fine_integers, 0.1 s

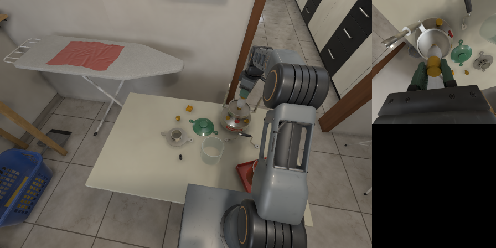R 621 -12 232, 0 0 -100, -90 44 0, 31. Base. Camera 11 177 813, 56 8 -83, 15 -99 0
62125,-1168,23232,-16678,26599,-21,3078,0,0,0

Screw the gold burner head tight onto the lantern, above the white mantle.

62054,-1275,22925,-14077,28154,30,0,2,0,4
